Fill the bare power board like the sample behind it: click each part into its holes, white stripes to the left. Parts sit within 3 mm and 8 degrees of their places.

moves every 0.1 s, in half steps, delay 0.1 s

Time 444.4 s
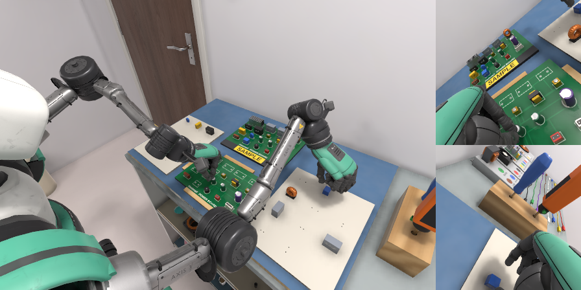C541 R565620344499600499572500430021t515521624i515571625m507544574r490540566l479539559e494604303 L483621361501600500432501427000t514463625i518452624m506457574r490460566l479461559e401554397

hold
Lt501496499i500495501
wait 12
Li499494501
hold
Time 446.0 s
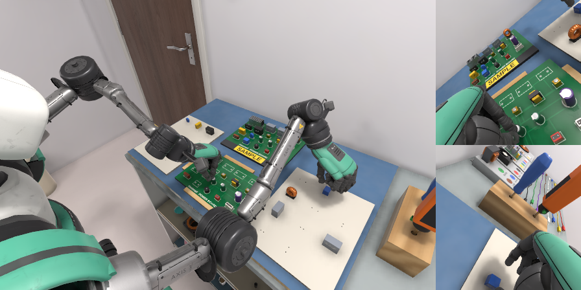C541 R565620344499600499572500430021t515521624i515571625m507544574r490540566l479539559e494604303 L483621361501600500432501427000t514463625i518452625m506457574r490460566l479461560e401554397

hold
Li500495501
hold
hold
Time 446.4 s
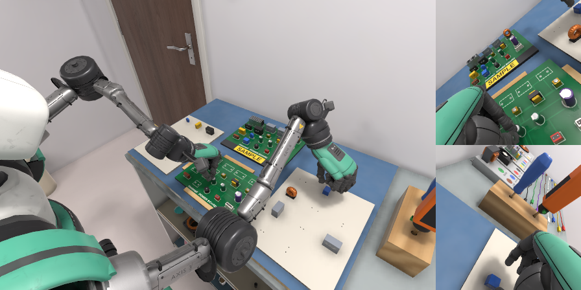C541 R565620344499600499572500430021t515521624i515571625m507544574r490540566l479539559e494604303 L483621361501600500432501427000t514463625i518452625m506457574r490460566l479461560e401554397

hold
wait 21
L497510501
L496510503
L496510503
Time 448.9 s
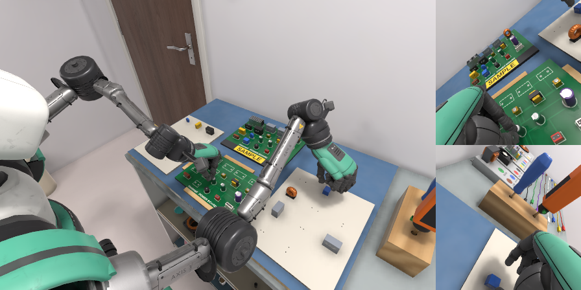C541 R565620344499600499572500430021t515521624i515571625m507544574r490540566l479539559e494604303 L483621361501600500432501427000t514463625i518452625m506457574r490460566l479461560e401554397

L496510503
hold
hold
hold
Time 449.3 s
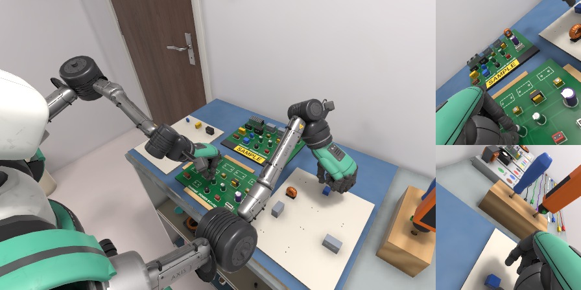C541 R565620344499600499572500430021t515521624i515571625m507544574r490540566l479539559e494604303 L483621361502600500432501427000t514463625i518452625m506457574r490460566l479461560e401554397

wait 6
L496512503
L495514502
L494518504
hold
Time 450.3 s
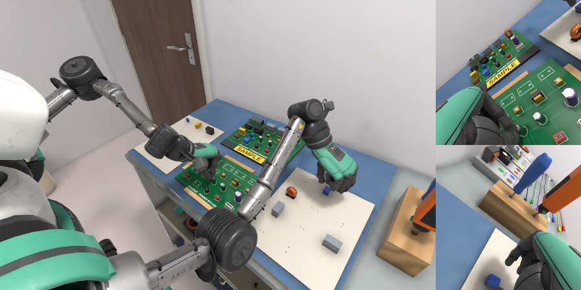C541 R565620344500600499572500430021t515521624i515571625m507544574r490540566l479539559e494604303 L482621362502600500432501427000t514463625i518452625m506457574r490460566l479461560e400554397

L495518502
L496518500
hold
L496518498498500504500
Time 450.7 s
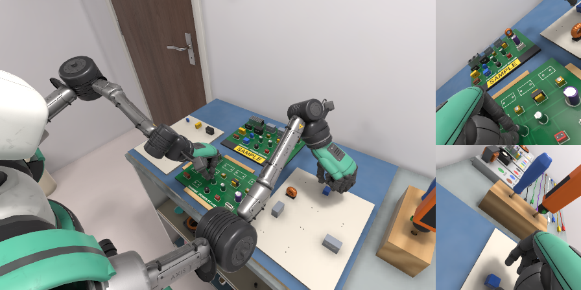C541 R565620344500600499572500430021t515521624i515571625m507544574r490540566l479539559e494604303 L482621362502600500432502427000t514463625i518452625m506457574r490460566l479461560e400554398

hold
hold
hold
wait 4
L498520499
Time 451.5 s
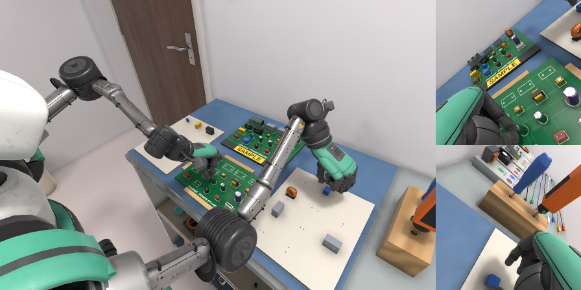C541 R565620344500600499572500430021t515521624i515571625m507544574r490540566l479539559e494604303 L482621362502600500432501427000t514463625i518452625m506457574r490460566l479461560e400554398

L499524497
L497528496
L496532496
L496530498
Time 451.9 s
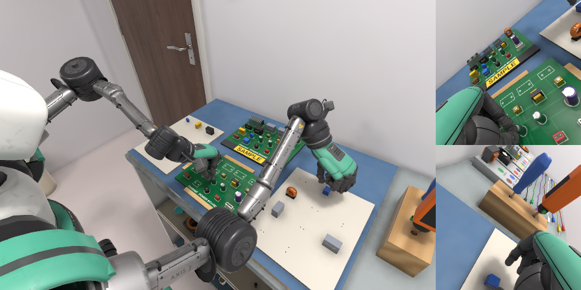C541 R565620344500600499572500430021t515521624i515571625m507544574r490540566l479539559e494604303 L483622362503600500432502427000t514463625i518452625m506457574r490460566l479461560e400555398

hold
Lt500497499
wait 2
Lt500496498
hold
Lt501495498i500495501
Lt501493498i500497500m500500499r500500499l500500499
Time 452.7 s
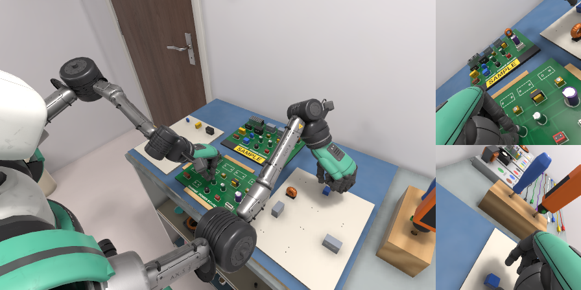C541 R565620344500600499572500430021t515521624i515571625m507544574r490540566l479539559e494604303 L483622362503600500432502427000t514463625i518453624m506456574r490460565l479461559e400555398

Li500497500m500500498r500500498l500500498
Li500497500m500500497r500500497
Li500496500l500499498
L496532496m500500498
L494536495t501494498
L494540495i500495500
L494542495i500495501
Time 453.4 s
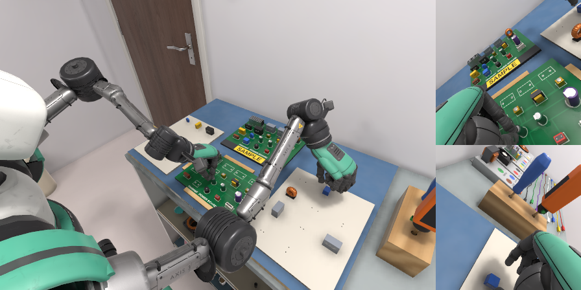C541 R565620344500600499572500430021t515521624i515571625m507544574r490540566l479539559e494604303 L483622362504600500432503427000t514463624i518453624m506456570r490460563l478460557e400555398

L494546495r500500499
Li500497500m500500499l501500499
Li500497501m500500498r500499498
L504502502500500500500i500496501m500500499r500499499
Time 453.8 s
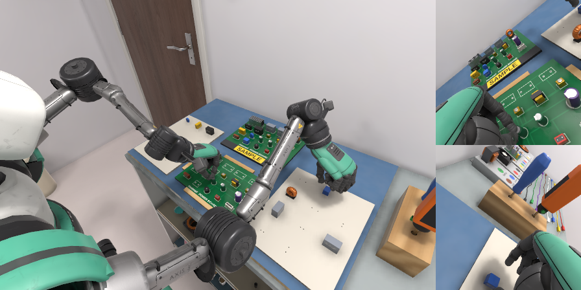C541 R565620344500600499572500430021t515521624i515571625m507544574r490540566l479539559e494604303 L483622362504600500432503426000t514462624i519452623m506456570r490459562l479460556e400555398

Lt500499499i500493503m500500501r500500501l500500501
Lt500504500i499491503m500500504r500501503
Lt500506501i499492502m500500505r500501504l500500502
Li499495501r500500502l500500502
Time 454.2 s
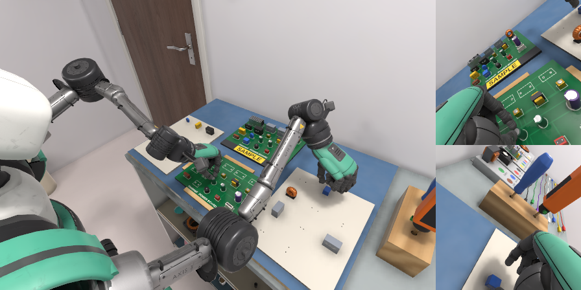C541 R566620344499600499572500430021t515521624i515571625m507544574r490540566l479539559e494604303 L484622362504600500432503426000t514463623i518443626m506457572r490460564l479460557e400555398

L500498500t501509501i498492500r500500502
R500504500 L500496500t501511500i498489499
L500490500i498491499l500501501
L498484499t500505500
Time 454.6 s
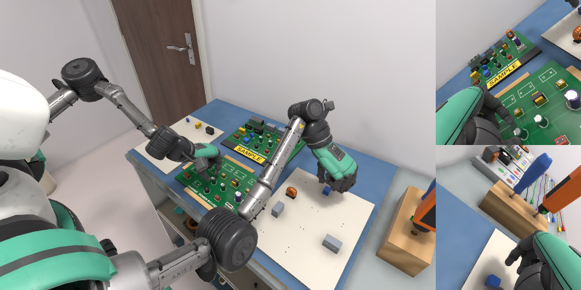C541 R565621344499600499572500430021t515521624i515571625m507544574r490540566l479539559e494604303 L483621362504600500432503427015t515474624i516432626m506456574r490460566l479460559e400555398

L498480499t500501500i499499500
L499480497
L499486497t500499500
hold
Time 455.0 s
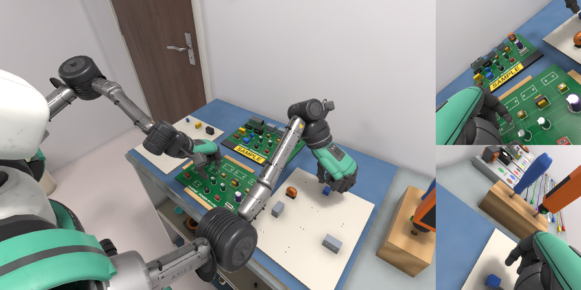C541 R565620344499600499572500430021t515521624i515571625m507544574r490540566l479539559e494604303 L483618362504600501432503426016t515475624i515431626m506456574r490460566l478461559e399553398

L498500499t500499500
hold
L500500500
Re492500507
R500500500e479504521
Re467504535
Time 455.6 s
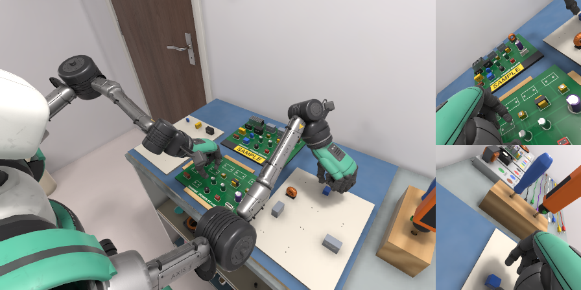C541 R566620344499600500572500430021t515521624i515571625m507544574r490540566l479539559e492604305 L483617362504600501432503426015t515474624i515431626m506456574r490460566l478461559e399553398

Re461504541
Re460498540
Re460492540
Re460486540
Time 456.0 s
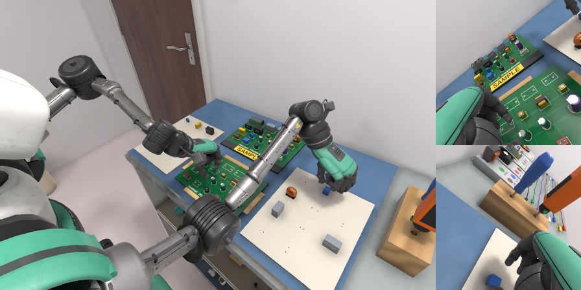C541 R566621344499600500572500430021t515521624i515571625m507544574r490540566l479539559e484604314 L483617362504600500432503426015t515474624i515431626m506456574r490460566l478461559e399553398

Re462482539
Re463478538
R499498502e464472536
Re465468534
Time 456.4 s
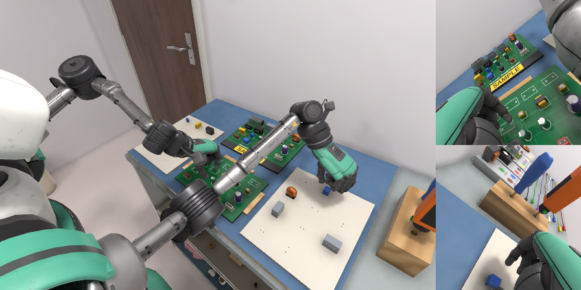C541 R566621344499600500571501430021t515521624i515571625m507544574r490540566l479539559e477599321 L483618362504600500432503426015t515474624i515431626m506456574r490460566l478461559e399553398

Re469464531
Re470460528
Re475460523
hold
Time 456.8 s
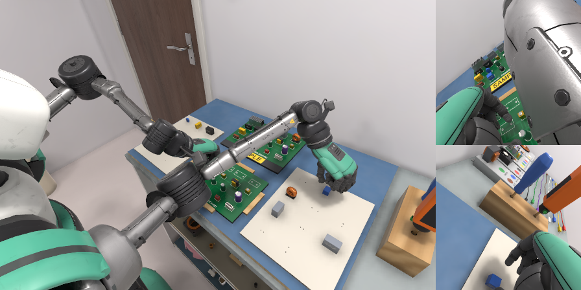C541 R566620344499600500571500430021t515521624i515571625m507544574r490540566l479539559e471591327 L483617362504600500432503426015t515474624i515431626m506456574r490460566l478461559e399553398

hold
R500500500e496496503
Re496494503
hold
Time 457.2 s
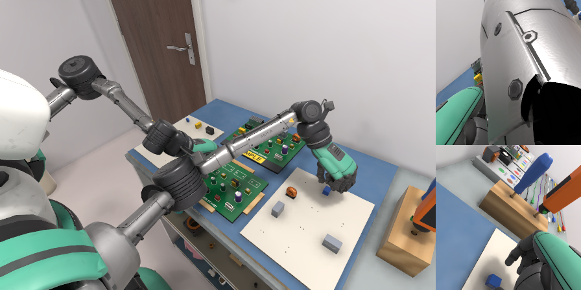C541 R565621344499600499571500430021t515521624i515571625m507544574r490540566l479539559e470589328 L483618362504600500432503426015t515474624i515431626m506456574r490460566l478461559e399554398

hold
R501498498501500498500
R505490498504504497500
R512478499510508494500e512500495
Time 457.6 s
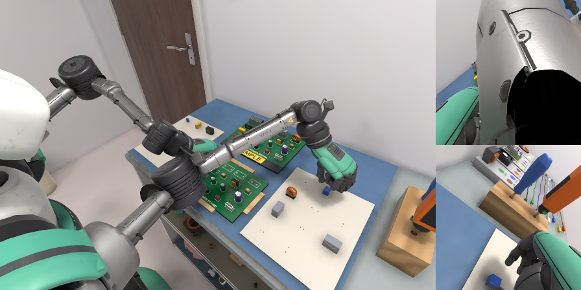C541 R566620344500600500571500429021t515521624i515571625m507544574r490540566l479539559e470589328 L483618362504600500432503426015t515474624i515431626m506456574r490460566l478461559e399553398

R519464498516514490500e518500491
R526452497522518487500e523500489
R530438497528520485500e529498488
R531426500533522483500e533496483
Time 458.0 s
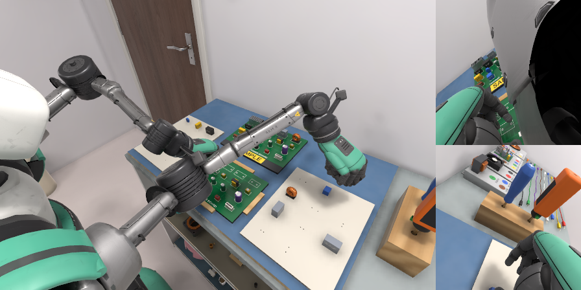C541 R571610345510598514562505422021t515521624i515571625m507544574r490540566l479539559e475589326 L483618362504600500432503426015t515474624i515431626m506456574r490460566l478461559e399554398

R530416504538524481500e537496480
R529408505541524480500e538494477
R521404511541522480500e542496474
R514400516541518480500e544494471
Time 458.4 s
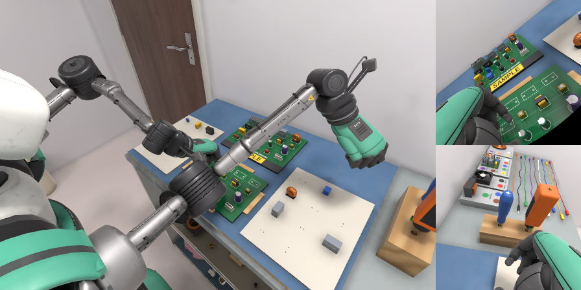C541 R578592347528588537550520416021t515521624i515571625m507544574r490540566l479539559e483588321 L483618362504600500432503426015t515474624i515431626m506456574r490460566l478461559e399553398

R505404521538514483500e546494467
R496416525530510486500e548492462
R491438527519504489500e547494459
R487462530508498493500e544492457
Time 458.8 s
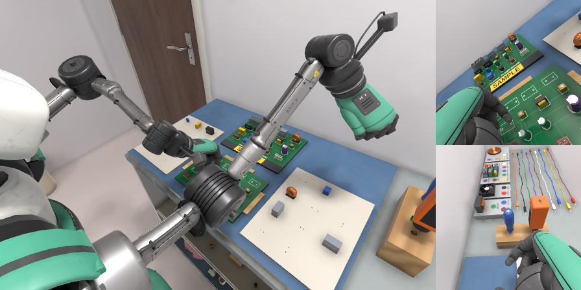C541 R578574353541575552546532417021t515521624i515571625m507544574r490540566l479539559e492586314 L483617362504600500432503426015t515474624i515431626m506456574r490460566l478461559e399553398

R481484533496488496500e540492460
R477504538483480498500e533494461
R473522536476474499500e531494464
R474540529470472503500e528496462
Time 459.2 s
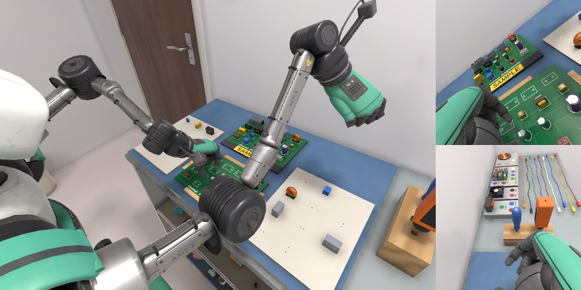C541 R573574360537579549556523420021t515521624i515571625m507544574r490540566l479539559e500585306 L483618362504600500432503426015t515474624i515431626m506456574r490460566l478461559e399553398

R475556519467472508500e525496463
R479572507465476512500e524498465
R482580496466480514500e522500464
R487584482465484516500e520500465
